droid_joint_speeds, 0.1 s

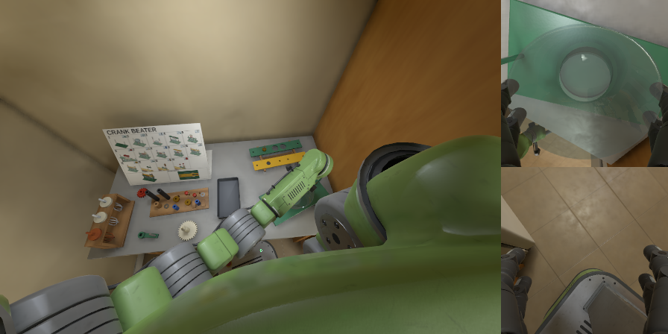R joints 0 -13 -13 20 133 27 82, -171 -261 565, -40 -25 -88, -64 76 8, 126, tips 18 -74 147, 18 74 147, -18 74 147, -18 -74 147. L joints -69 32 17 50 136 125 -43, 280 -312 956, 0 1 -100, 37 -93 -1, 126, tips 19 78 143, 18 -79 143, -18 -77 144, -18 79 143. Torso joints 831. Base. Head -20 60. Camera 93 -26 1660, 47 -17 -87, -34 -94 0

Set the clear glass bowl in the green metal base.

[0.00, 0.01, -0.03, 0.02, 0.00, 0.00, -0.01, 0.00, 0.000, 0.000, 0.000, 0.000, 0.000, 0.000, 0.000, 0.000, 0.000, 0.000, 0.000, 0.000, 0.04, 0.02, -0.07, 0.00, 0.11, -0.13, 0.04, 0.00, 0.000, 0.000, 0.000, 0.000, 0.000, 0.000, 0.000, 0.000, 0.000, 0.000, 0.000, 0.000, 0.000, 0.000, 0.000, 0.00, 0.00, 0.00]
